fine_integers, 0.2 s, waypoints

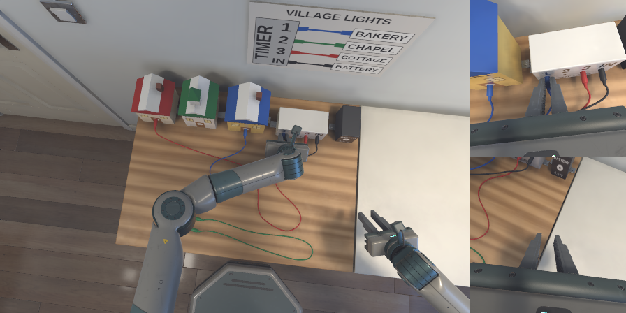R 552 -326 109, 50 14 -86, 26 -97 -1, 28. L 796 -48 50, 53 0 -85, 0 -100 0, 11. Base. Camera 487 72 1166, 20 4 -98, 11 -99 -2
55206,-32620,10910,-29323,-3830,-8121,2790,79634,-4754,4980,-30183,70,-8636,1089,0,0,0

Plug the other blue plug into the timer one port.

55099,-32616,10979,-29325,-3834,-8144,2790,79424,-4675,5029,-30161,56,-8646,0,0,0,0
